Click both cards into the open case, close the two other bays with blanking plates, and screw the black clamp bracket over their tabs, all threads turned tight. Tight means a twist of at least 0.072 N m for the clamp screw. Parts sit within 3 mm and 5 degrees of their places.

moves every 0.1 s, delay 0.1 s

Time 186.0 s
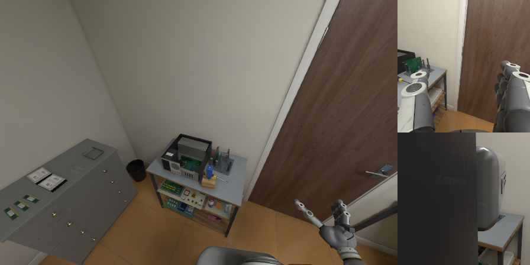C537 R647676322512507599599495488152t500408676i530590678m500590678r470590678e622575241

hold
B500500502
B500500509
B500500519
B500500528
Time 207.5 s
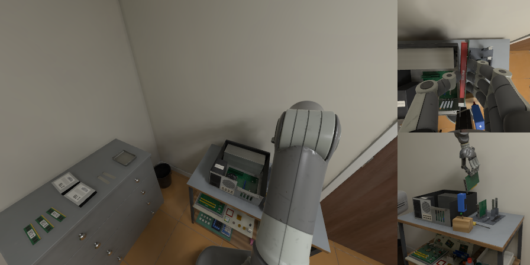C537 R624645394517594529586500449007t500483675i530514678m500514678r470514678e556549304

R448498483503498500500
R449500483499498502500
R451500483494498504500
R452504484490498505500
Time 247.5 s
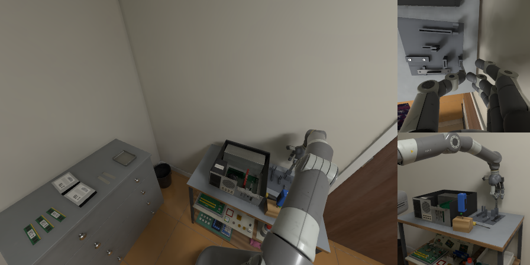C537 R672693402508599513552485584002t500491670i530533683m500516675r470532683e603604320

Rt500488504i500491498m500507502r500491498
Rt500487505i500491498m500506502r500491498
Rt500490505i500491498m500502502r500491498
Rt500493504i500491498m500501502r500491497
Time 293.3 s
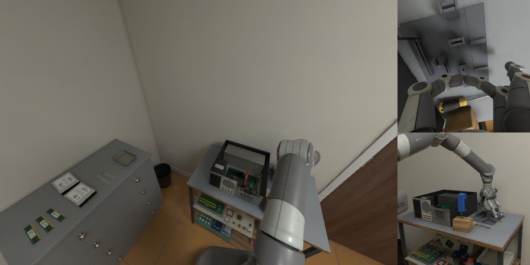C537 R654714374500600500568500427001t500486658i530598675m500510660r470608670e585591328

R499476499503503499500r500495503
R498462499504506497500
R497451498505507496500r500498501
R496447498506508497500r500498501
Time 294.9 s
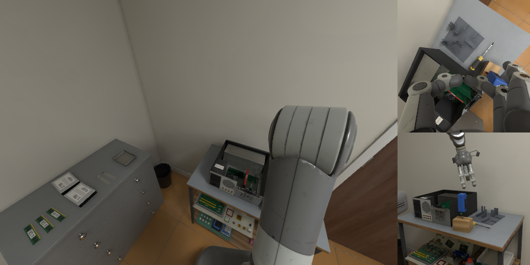C537 R621654360517596524506523403001t500486658i530595676m500510660r470601674e545540290

R450502479496516508500
R452504479494515509500
R456511482493515509500
R462523485492515508500
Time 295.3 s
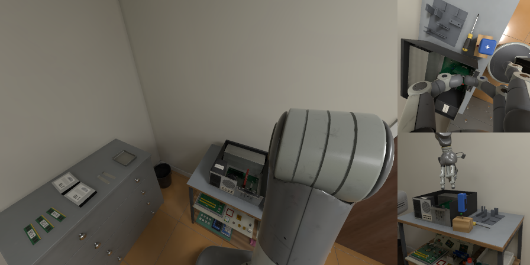C537 R599656350510598515479517404001t500486658i530595676m500510660r470601674e537535278

R470536488492514507500
R479546492493512506500
R488550495495510505500
R494550498496508504500
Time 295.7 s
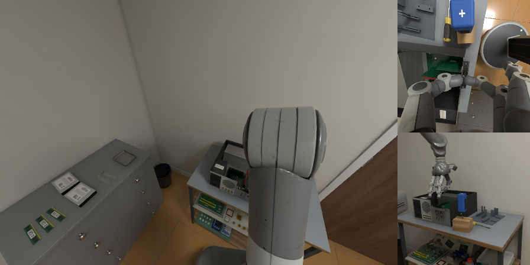C537 R587673345503600503459504409001t500486658i530595676m500510660r470601674e532539287

R498540499497505503500
R500525499
R500513499
R500507499
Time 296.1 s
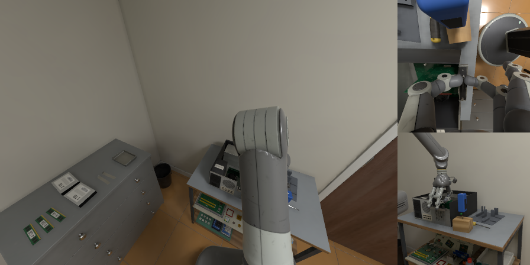C537 R586688345499600499453499412001t500486658i530595676m500510660r470601674e531547303

hold
hold
hold
R499505501
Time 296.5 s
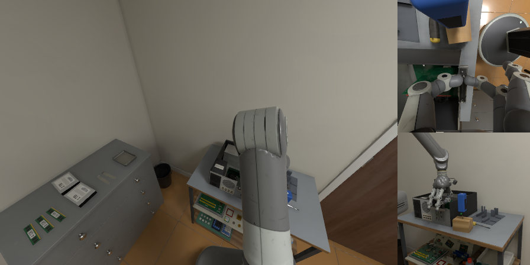C537 R586690345500600500453500412001t500486658i530595676m500510660r470601674e532548305

R500511501
R500513501
R500512500
R500508500
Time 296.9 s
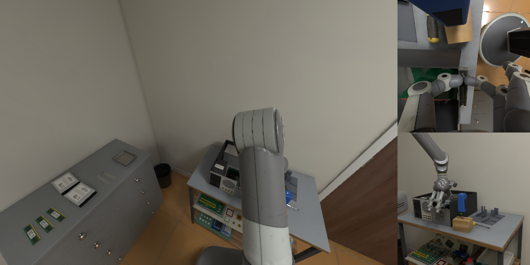C537 R586694345500600500453500412001t500486658i530595676m500510660r470601674e533550307

R500505500
hold
R500501500
hold
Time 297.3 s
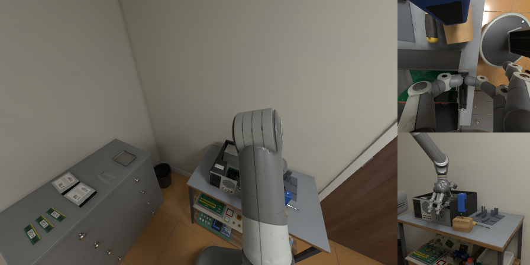C537 R586696345500600500453500412001t500486658i530595676m500510660r470601674e533551309

hold
Rt500504497m500494497r500499500
Rt500501499m500498499
Rt500499500m500501500r500501500
Rt500498500m500502500r500501500
Rt500496500m500504500
Rt500495500i500510495m500506500r500507495
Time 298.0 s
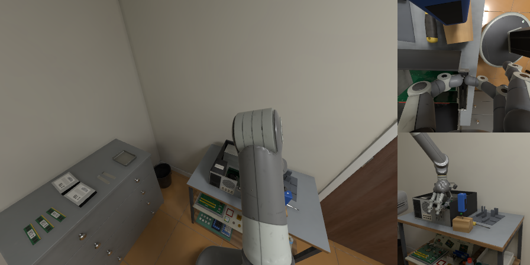C537 R586696345500600500453500412003t500485658i530595676m500512660r470601674e533551309

Ri500517491r500512492
Ri500517490r500514491
Ri500516489r500515489
Ri500513490r500512490
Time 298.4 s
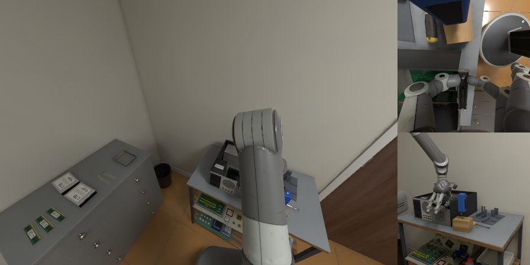C537 R586696345500600500453500412013t500481658i530610668m500517660r470613666e533551309

R500499500i500512491r500509492
R500495500r500506495
R500490500i500504496
R500481498
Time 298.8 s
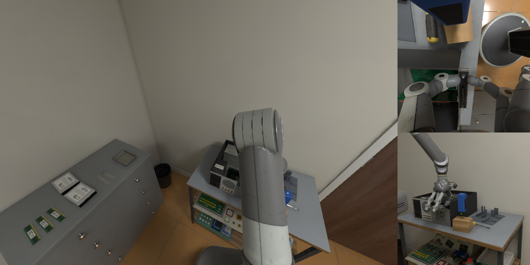C537 R586695345500600500453500412013t500481658i530624658m500517660r470624657e533551309

R500473496i500501499
R500470493
R499472492
R500479494
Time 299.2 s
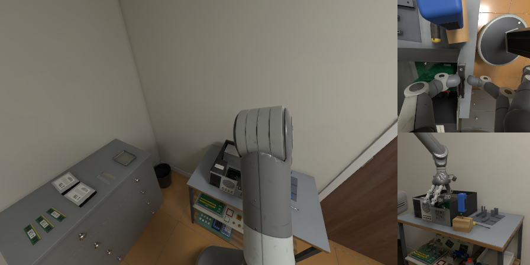C537 R586683343500600500453500412013t500481658i530625657m500517660r470625657e531545300

R500488496
R500495498
hold
hold
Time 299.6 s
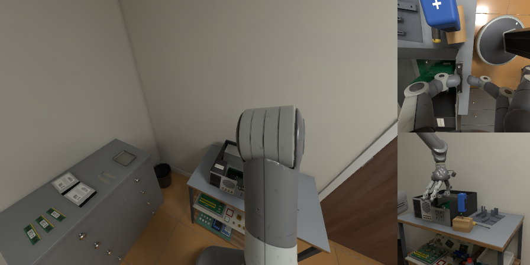C537 R585678341500600500453500412013t500481658i530625657m500517660r470625657e531542294

hold
Rt500497503i500498501m500503502r500499501
Rt500482515i500491508m500518514r500491508
Rt500459522i500479515m500545521r500479515
Rt500440517i500471518m500561516r500472518
Rt500444507i500474515m500555505r500476514
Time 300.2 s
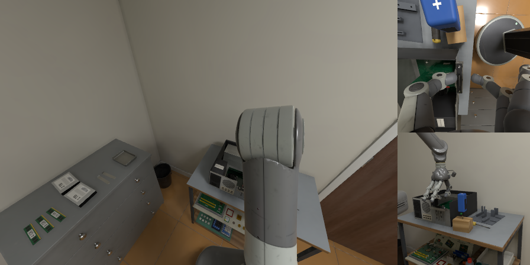C537 R585678341500600500453500412044t500467671i530617663m500534674r470617663e531542294

Rt500459498i500484508r500483508
Rt500478495m500516497
hold
hold
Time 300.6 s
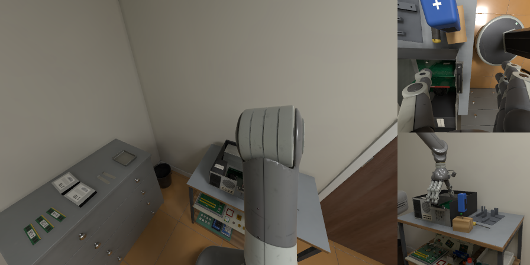C537 R585678341500600500453500412152t500410677i530592678m500588679r470592678e531542294

R501495506502500498500t500507499i500491500m500491500r500491500
R502489513505498497500t500511500i500487500m500488500r500488500
R504480524508496495500t500511500r500489500e502492483
R506473533511495493500t500509499i500490499m500490499r500489499
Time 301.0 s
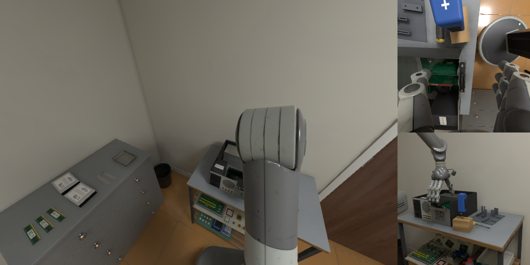C537 R586676344502600503454504411145t500414677i530583679m500583679r470583679e530541292

R507468538512495492500t500507500i500489500m500490500r500489500
R509465538512495490500t500507500i500488500m500489500r500489500
R511463538513496489500t500506500i500488500m500489500r500488500
R512462536513497488500t500507499i500488500m500489500r500488500
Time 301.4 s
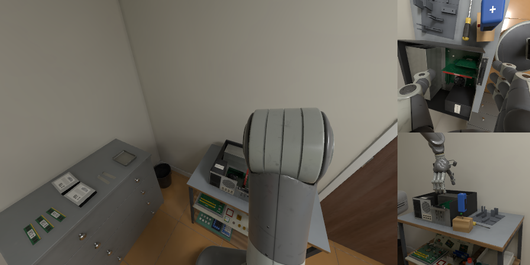C537 R590662360513597521463524410123t500424677i530570678m500571678r470570678e530537283

R514462533511498486500t500507499i500488500m500489500r500488500
R515462530510500484500t500508499i500488500m500489500r500488500
R516464526509501483500t500509500i500488500m500489500r500488500e463509506
R517467520507502483500t500510500i500488500m500488500r500488500e449518515
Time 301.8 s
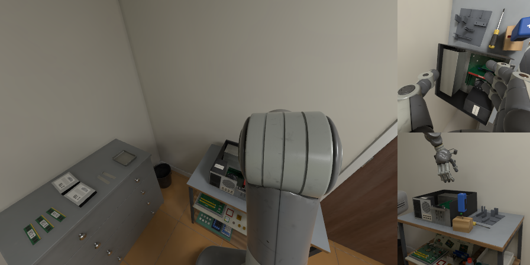C537 R596645376532587537473546416103t500432676i530556678m500558678r470556678e525536279

R518472513505504482500t500511500i500489500m500488500r500489500e443526521
R518479506503506481500t500511500i500495500m500495500r500495500e442533525
R517487498500507482500t500511500i500496500m500495500r500496500e445538526
R515494491497508483500t500510500m500497500e450543526
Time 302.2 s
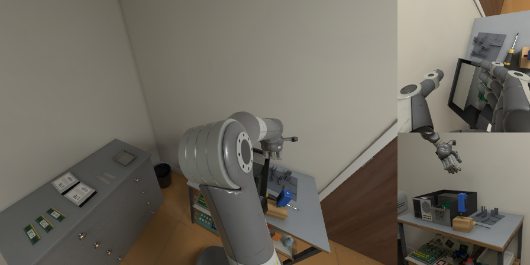C537 R605632382555573541482558421079t500442676i530544678m500545678r470543678e503546287

R513501484494509483500t500506500i500499500m500499500r500499500e453548525
R510507480492509484500t500509499i500493499m500493499r500494499e456553525
R507513476491509486500t500503500i500499500m500498500r500499500
R504518473489510488500t500505500m500499500
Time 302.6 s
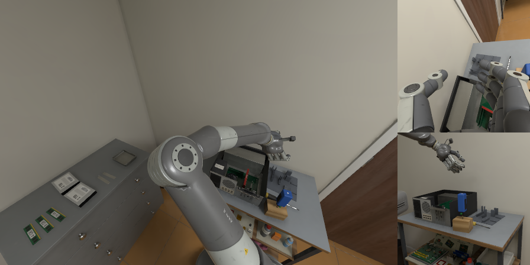C537 R611631376576559528487556418068t500451676i530542678m500543678r470542678e483566297

R500522471487509489500
R497525471485509490500
R496527470484509492500r500501500
R494528470484509493500
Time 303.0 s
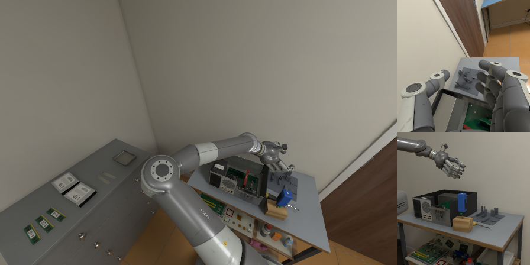C537 R611640363587548507484542410062t500456676i530541678m500541678r470541678e469591304

R492528470484508494500e486551503
R489528471483507496500e486555499
R487528473482507497500e490559498
R487526476483507497500e492554495
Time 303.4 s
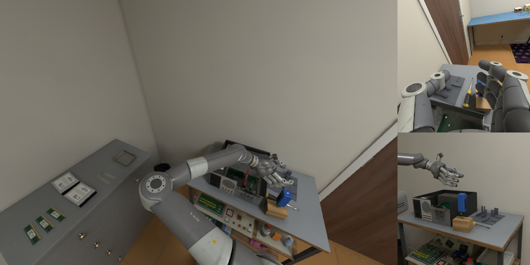C537 R608652349591539486476520405062t500456676i530541678m500541678r470541678e462615305

R490520482487505498500e496536495
R494513489492503500500e497517496
R497508494495502501500e499505499
R498504497
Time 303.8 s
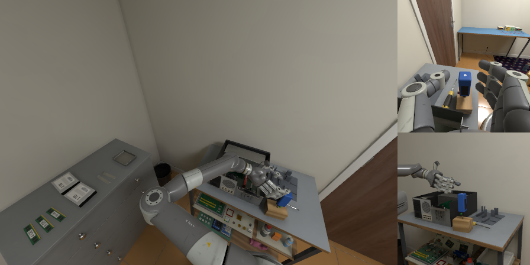C537 R603660340591531472470502405062t500456676i530541678m500541678r470541678e460632303

R499501499499501500500
hold
hold
R503507499e500509500
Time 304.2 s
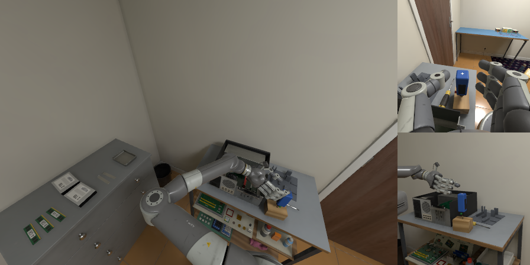C537 R603661339590531470469500405062t500456676i530541678m500541678r470541678e460633303

R505515498e502523500
R509527497500499500500
R512537496
R516537495e508528504
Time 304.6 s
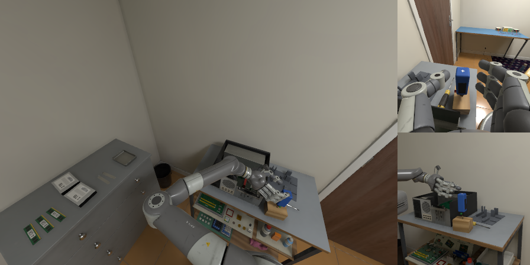C537 R605668339591531471469500405062t500456676i530541678m500541678r470541678e461641303

R517530495500499501500
R516520495
R512511496e505498508
R506505498e502494505
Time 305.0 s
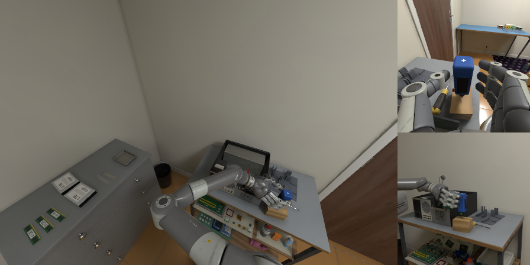C537 R612682336591531471470500405062t500456676i530541678m500541678r470541678e465650306

Re500495502
hold
hold
Rt500504500i500496500m500496500r500496500
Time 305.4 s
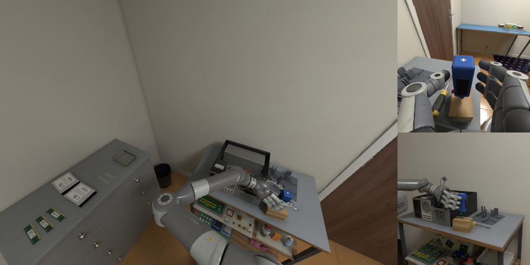C537 R613683336591531471470500405062t500456676i530541678m500541678r470541678e465649308

Rt500512500i500488500m500488500r500488500
Rt500512500i500488500m500488500r500488500
Rt500512500i500488500m500488500r500488500
Rt500505500i500498500m500498500r500498500
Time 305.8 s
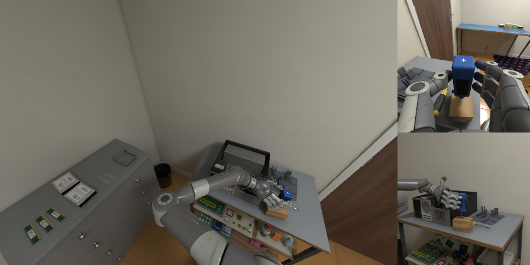C537 R613683336591531472470500405043t500465676i530531678m500531678r470531678e465649308

Rt500512496i500494498m500494498r500495498
Rt500527490i500487496m500487496r500487496
Rt500540481i500478493m500478493r500478493
R500499500t500539481i500478493m500478493r500478493
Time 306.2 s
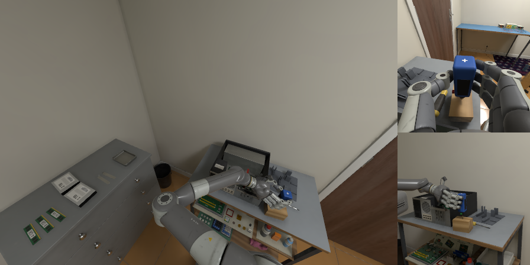C537 R613683336591531472470500405036t500469675i530529678m500529678r470529678e465649308

R500495500t500539481i500476492m500476492r500477492
R501489500e499503498
R500478500t500538482e498502497
R500469500
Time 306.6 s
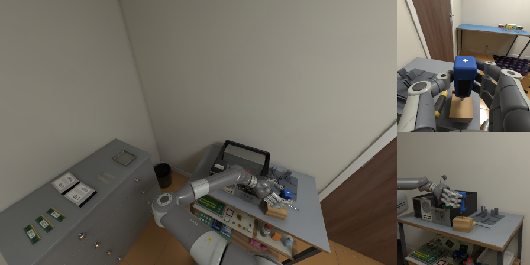C537 R613680336591531472470500405035t500470675i530529678m500529678r470529678e465649307

R500463500
R500462500
R500470499500500499500
R500481499
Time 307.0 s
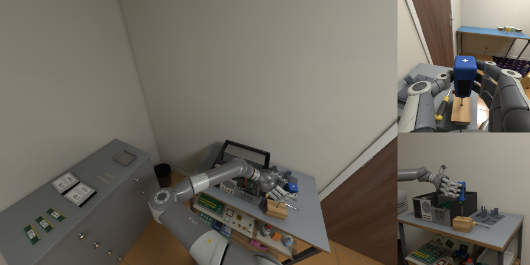C537 R613664336591532472470500405035t500470675i530529678m500529678r470529678e464642308

R500491500
hold
hold
R500493500500499500500
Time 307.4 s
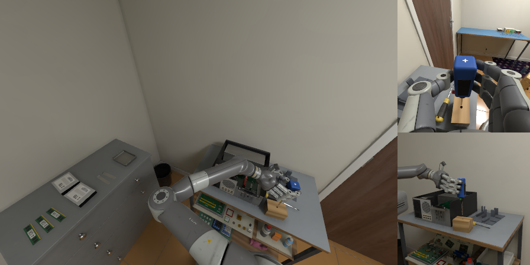C537 R613661336591531472470500405035t500470675i530529678m500529678r470529678e464640308

R499483500500497500500
R497469500500494500500
R493459501500491500500
R483460504500488500500
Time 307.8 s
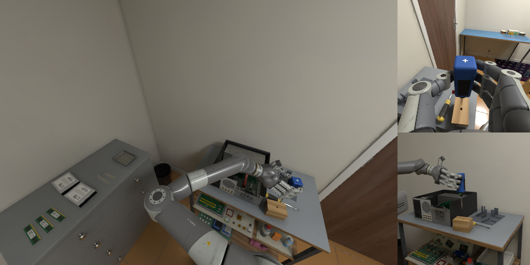C537 R612651336592531478477500403035t500470675i530529678m500529678r470529678e462635306

R472468506500485499500e477470459
R461481509500483499500e473481446
R455493512499482499500e476491441
R456503513499483499500e480500443
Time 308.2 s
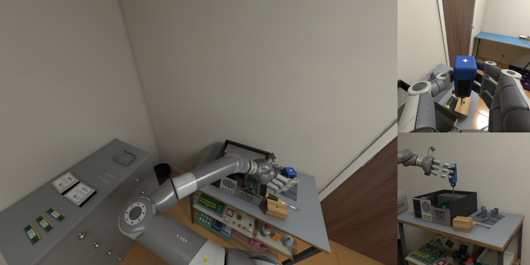C537 R599639340595531501501500400035t500470675i530529678m500529678r470529678e452622289

R461509511500486500500e486503451
R475511507500491500500
R490512502500496500500
R498509502500498500500
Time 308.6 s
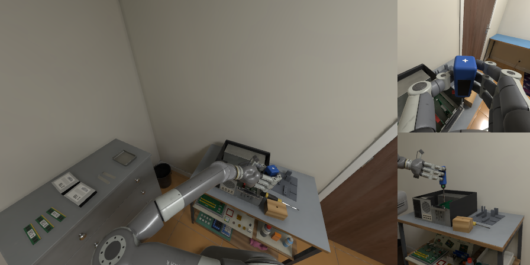C537 R585643345594530518519499402035t500470675i530529678m500529678r470529678e446623268

R499505501
hold
hold
hold
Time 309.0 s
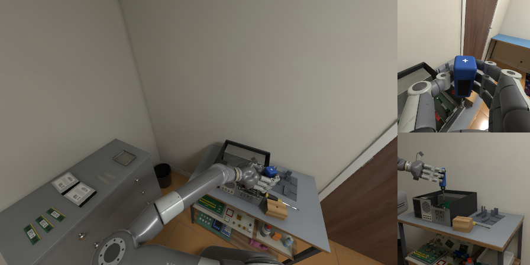C537 R584645345593530519520499402035t500470675i530529678m500529678r470529678e445624267

R501505500
R501511499
R500514500
R500513500
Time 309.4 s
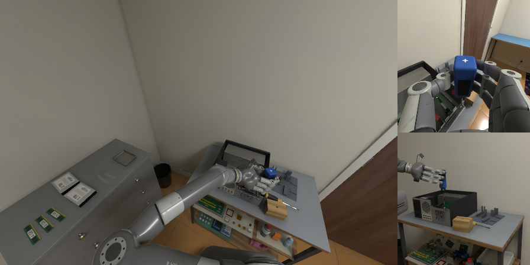C537 R584649345593531519520499402035t500470675i530529678m500529678r470529678e445626267

R500510500
R500507500
R500505500
R500506500
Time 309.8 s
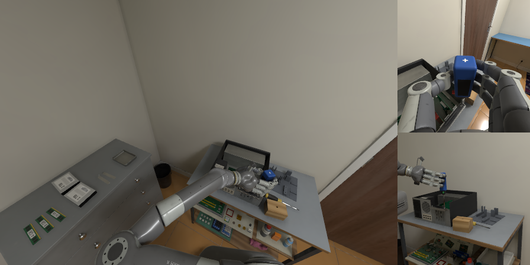C537 R584653345593530519520499402035t500470675i530529678m500529678r470529677e445629267

hold
R501506500
hold
R501507500500500501500
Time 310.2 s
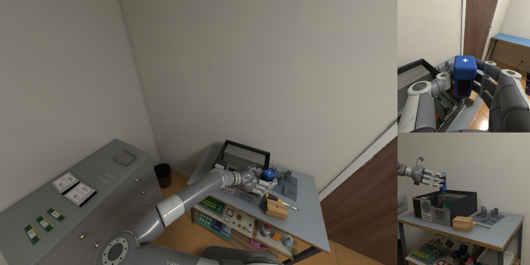C537 R584653345593530519521499402035t500470675i530529678m500529678r470529677e445629267

hold
hold
hold
hold
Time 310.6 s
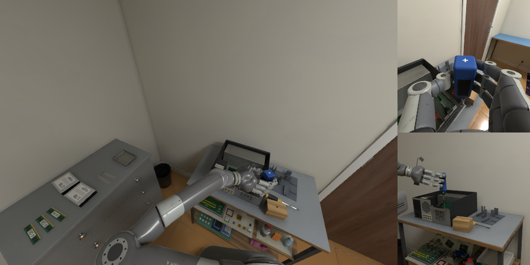C537 R584653345593530520521499402035t500470675i530529678m500529678r470529677e445629267

hold
R501507500
hold
hold
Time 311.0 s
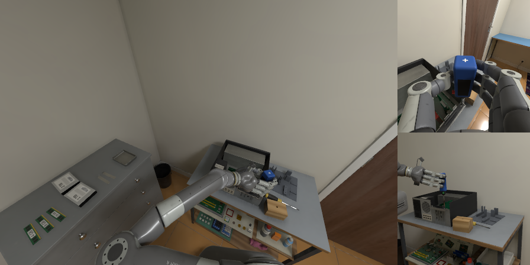C537 R584653345593530520521499402035t500470675i530529678m500529678r470529677e445629267

R501506500
hold
hold
R501506500
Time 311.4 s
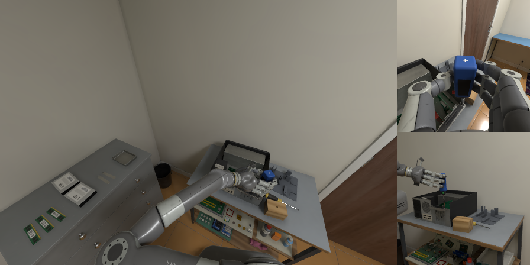C537 R584653345593530520521499402035t500470675i530529678m500529678r470529677e445629267

hold
hold
hold
hold
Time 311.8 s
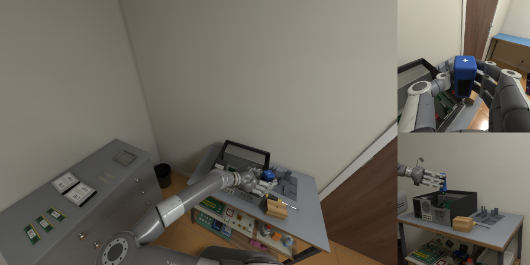C537 R584653345593530520521499402035t500470675i530529678m500529678r470529677e445629267

hold
hold
hold
hold
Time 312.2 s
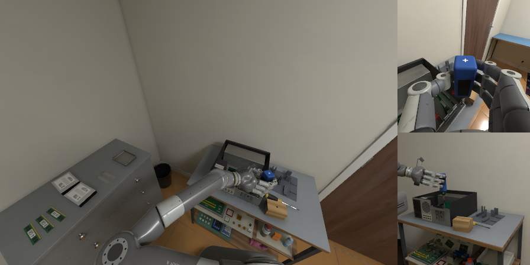C537 R584654345593530520521499402035t500471675i530529678m500529678r470529678e445629267

R501505500500501501500
hold
hold
R501505499
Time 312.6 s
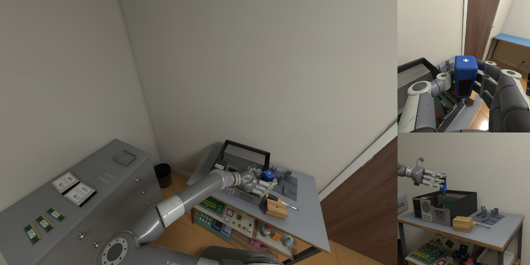C537 R584654345593530521522499403035t500472674i530529678m500530678r470530678e445628267

hold
hold
R501504499500501501500
R501503499500498501500
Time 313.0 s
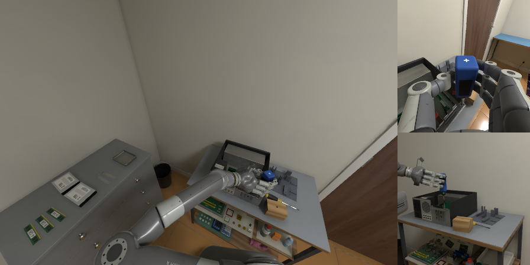C537 R584654345593530521523498403035t500472674i530530678m500530678r470530678e445628267

R501502499501496501500
R501500498500496501500
R500500499500496500500
R500499500500496500500
